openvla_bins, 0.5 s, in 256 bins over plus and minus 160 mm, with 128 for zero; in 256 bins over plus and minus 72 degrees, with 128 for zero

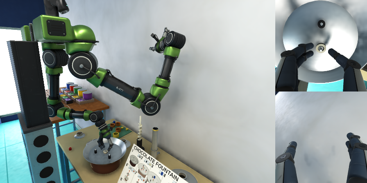R 133 -325 957, -2 -55 84, 65 -65 -41, 126, tips 0 -75 146, 12 74 147, -12 74 147. L -223 396 1071, -1 97 26, 86 14 -49, 38, tips 0 27 145, 12 -28 147, -12 -27 147. Base. Camera 810, 2 -96 -28

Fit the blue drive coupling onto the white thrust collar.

128 128 128 128 128 128 255 128 128 128 128 128 128 128 128 128 126 84 215 129 104 123 74 128 128 128 128 129 128 128 128 128 128 128 128
